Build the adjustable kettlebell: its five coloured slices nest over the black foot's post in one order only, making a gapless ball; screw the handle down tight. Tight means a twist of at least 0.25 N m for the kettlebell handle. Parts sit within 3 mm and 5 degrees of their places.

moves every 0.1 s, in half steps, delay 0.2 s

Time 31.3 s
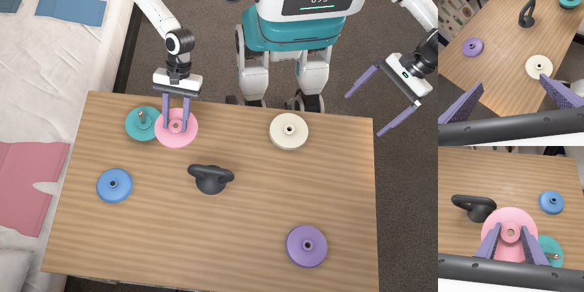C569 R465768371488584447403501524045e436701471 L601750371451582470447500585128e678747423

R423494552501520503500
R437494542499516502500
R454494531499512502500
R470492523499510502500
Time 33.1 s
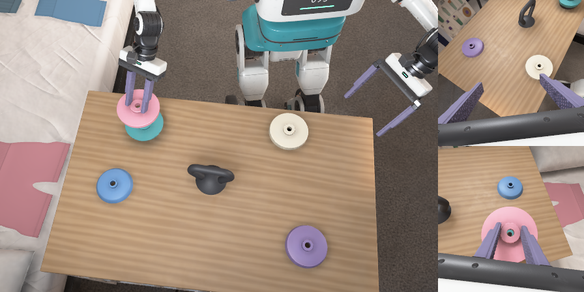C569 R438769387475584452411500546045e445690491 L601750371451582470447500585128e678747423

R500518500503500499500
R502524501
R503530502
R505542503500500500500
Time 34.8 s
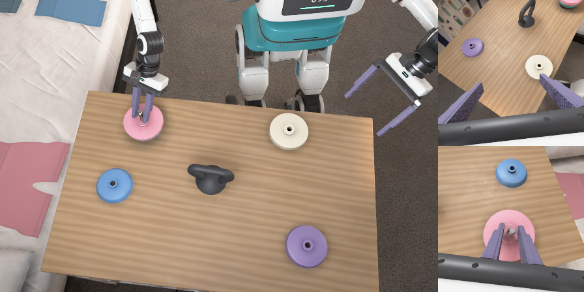C569 R437787387476587456411499546041e440695482 L602750371451582470447500585128e678747423

hold
hold
Re495514507
Re490534515
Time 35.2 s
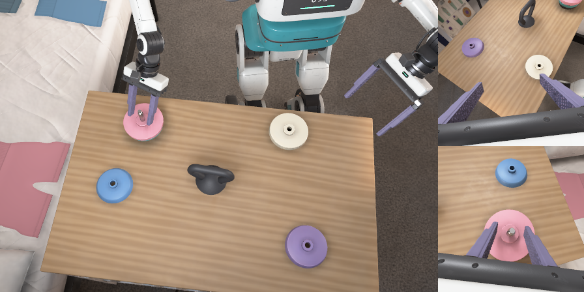C569 R437787387476587456411499546060e440695482 L602750371451582470447500585128e678747423

Re488544518
Re490544515
Re491542513
Re492542512
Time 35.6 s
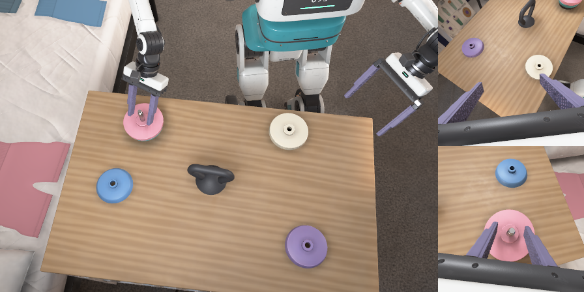C569 R437787387476587456411499546060e438701484 L602750371451582470447500585128e678747423

Re493542510
Re494540508
Re495538507
Re496540509
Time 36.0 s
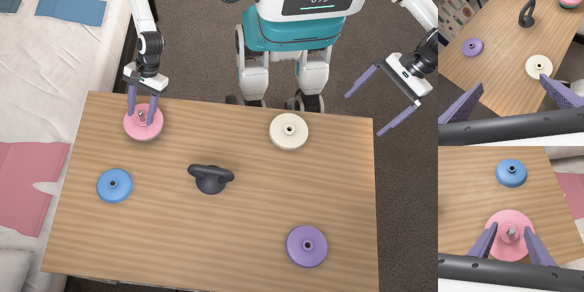C569 R437787387476587456411499546060e437710487 L602750371451582470447500585128e678747423

Re497544505
Re498542503
R500498500e499536502
R502484504500498500500
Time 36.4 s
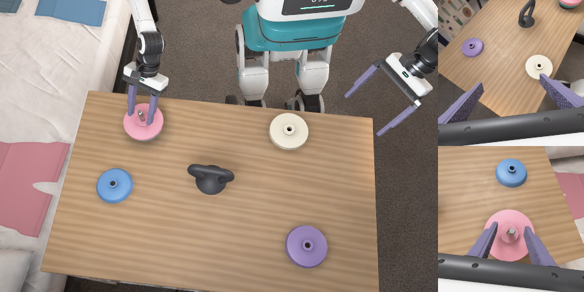C569 R437787387476587456411499546060e436719489 L602749371451582470447500585128e678747423

R509464508502496501500
R520440509503494499500
R535420502503490499500
R553422483506486499500
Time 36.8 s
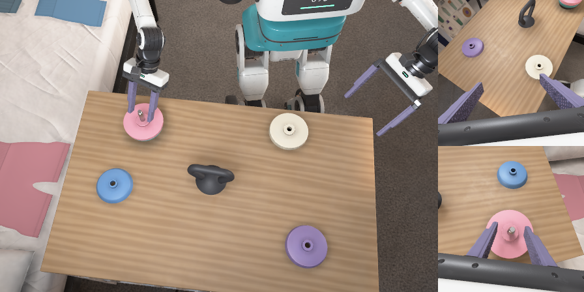C569 R439782388477587456410499544060e436723490 L602750371451582470447500585128e679747423

R569438463507484500500
R583464453507482500500
R596486457506482499500
R604504469507482497500
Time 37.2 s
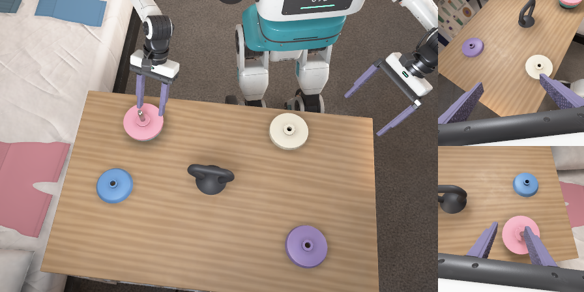C569 R451767383482588457406498535060e434723482 L602750371451582470447500585128e679747423

R609514483507482497500
R609520490506482499500
R610524496506482499500
R608526502506482499500
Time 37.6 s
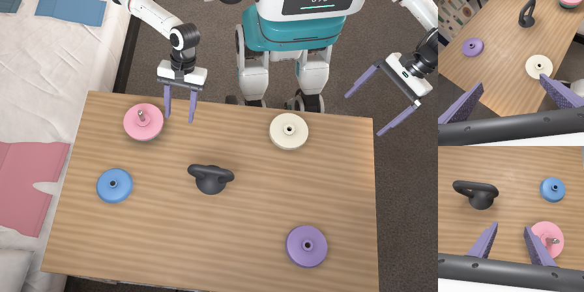C569 R474768377488591459402497521060e432723461 L602750371451582470447500585128e679747423

R607528503506482499500
R608530506506482499500e531508409 Le500502500
R606530508507482497500e538504410
R605528509507484497500e545500410
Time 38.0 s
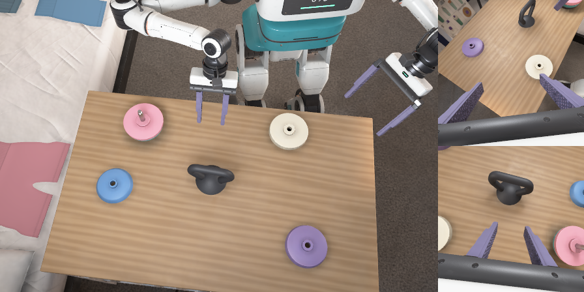C569 R498774377494592462400497508060e436725441 L602750371451582470447500585128e679747423

R607530510506484499500
R607532510504482498500
R606532512505482496500
R604532511507484497500
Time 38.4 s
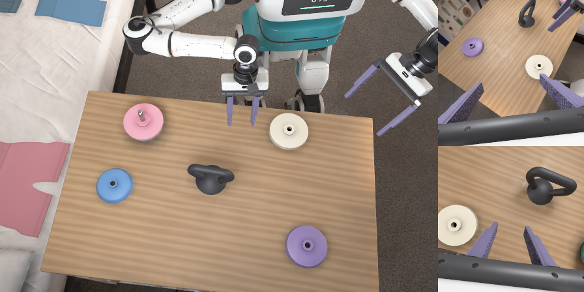C569 R521780379499594466400497495060e447726420 L602750371451582470447500585128e678747423

R607532510506484499500
R604530511504484498500e585514440
R597528511504484498500e579512452
R576522509504486498500e566512468
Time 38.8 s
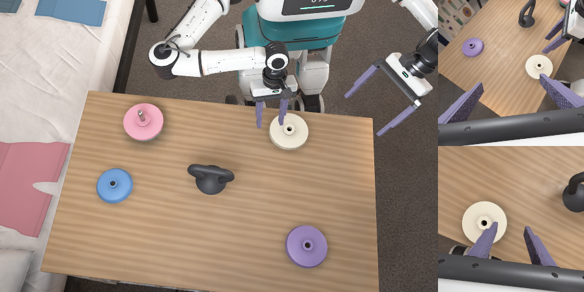C569 R544788382503595470401498483060e465730403 L602750371451582470447500585128e678747423

R554516506504490498500e542510481
R528510502
R509504501
hold
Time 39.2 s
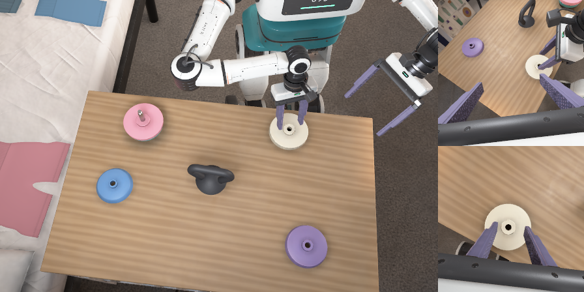C569 R559792383506596474403499475060e480732395 L602750371451582470447500585128e678747423

hold
hold
hold
hold
R498500499
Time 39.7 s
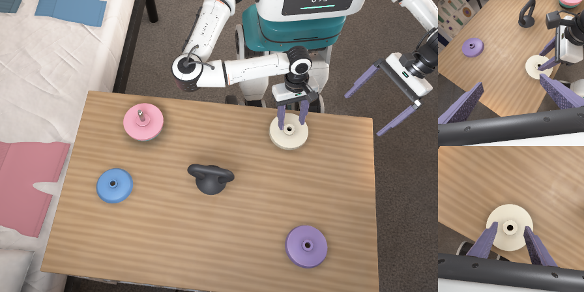C569 R560792383507596473403500474060e480733395 L602750371451582470447500585128e678747423

hold
hold
R500512500500502500500
R501524498500504500500
R502536494500504500500
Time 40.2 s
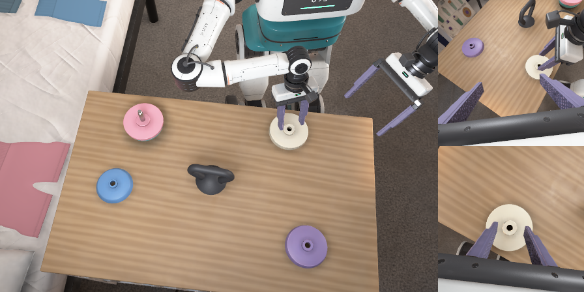C569 R559792383507596473403500475060e480733395 L602750371451582470447500585128e678747423

R503540492500504500500
R503536495500504500500
R502524497
R500514500
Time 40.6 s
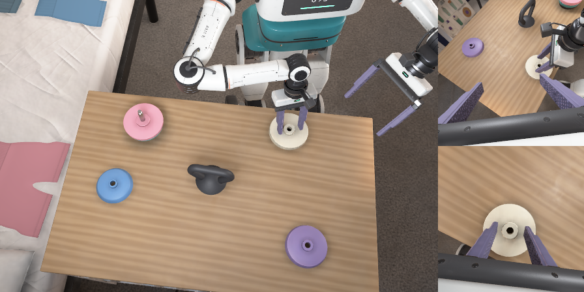C569 R560800382506596474403500478060e481736395 L602750371451582470447500585128e678747423

hold
hold
R498502499500500500476
hold
hold
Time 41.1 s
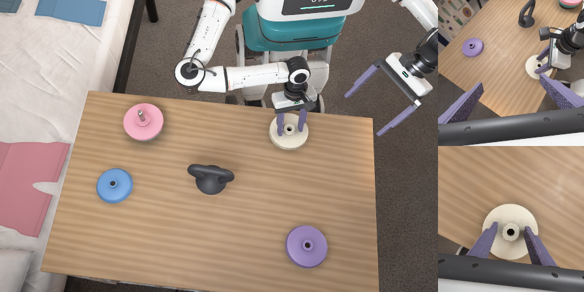C569 R560802382506596473402500478060e481738395 L602750371451582470447500585128e678747423

hold
hold
hold
hold
